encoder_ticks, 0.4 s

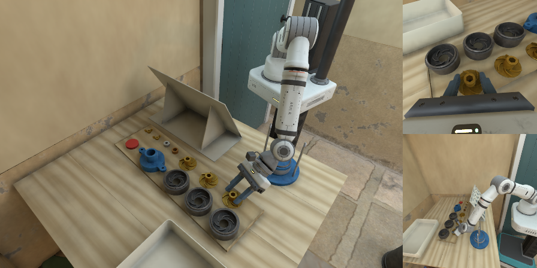R joints -44 57 88 -90 37 -48, 654 396 39, 75 -11 -66, -15 -99 -1, 46. Torso joints 574. Base. Camera 1022 757 778, -41 -62 -67, -84 55 0
1542,2700,3050,1020,2467,1497,46,574,0,0,2048

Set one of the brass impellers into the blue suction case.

1542,2699,3050,1021,2467,1495,0,574,0,0,2048
